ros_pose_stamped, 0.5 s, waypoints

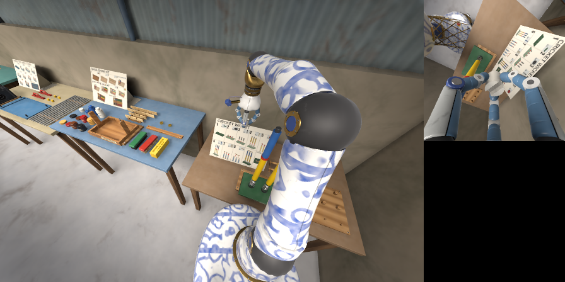R 519 13 489, 1 0 -100, 95 -32 1, 24, tips 0 -19 146, 17 10 146, -19 11 146. Base. Camera 19 153 917, 66 2 -75, 2 -100 0
pose: {position: {x: 0.5185, y: 0.0134, z: 0.4889}, orientation: {x: 0.813, y: 0.582, z: 0.005, w: 0.002}}
gripper: {position: 0.0244}
thumb: {thumb_x: 0.0000, thumb_y: -0.0192, thumb_z: 0.1459}
index: {index_x: 0.0169, index_y: 0.0101, index_z: 0.1457}
middle: {middle_x: -0.0191, middle_y: 0.0105, middle_z: 0.1460}
base: {forward: 0.0000, left: 0.0000, turn_left: 0.000}

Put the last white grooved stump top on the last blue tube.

pose: {position: {x: 0.4478, y: -0.1080, z: 0.6012}, orientation: {x: 0.704, y: 0.710, z: 0.000, w: 0.001}}
gripper: {position: 0.0097}
thumb: {thumb_x: 0.0000, thumb_y: 0.0021, thumb_z: 0.1347}
index: {index_x: -0.0088, index_y: -0.0042, index_z: 0.1288}
middle: {middle_x: 0.0074, middle_y: -0.0054, middle_z: 0.1290}
